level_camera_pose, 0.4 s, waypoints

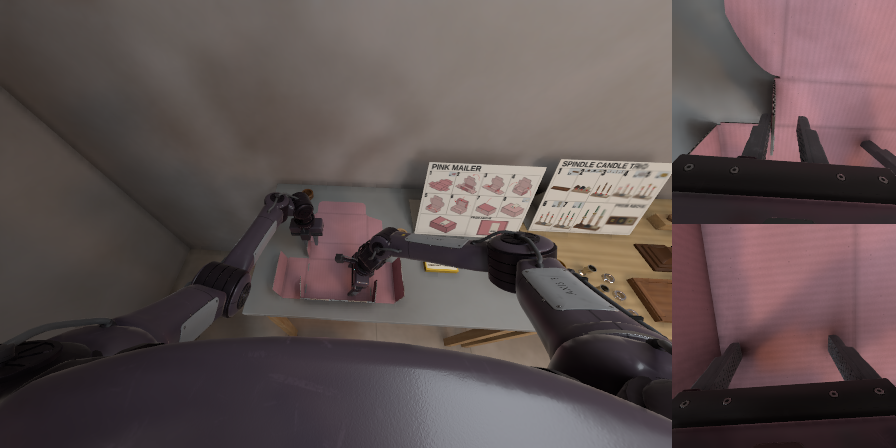R 56 807 294, -26 97 1, 5 0 100, 98. L -95 755 424, 7 100 -6, 100 -7 -5, 29. Base. Camera 824, 0 83 56, 100 0 0
R514702323474597501505500600098 L476689356507600494600493495029 B500500500

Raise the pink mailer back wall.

R514704323475597501505500600098 L474695361499599488600500495025
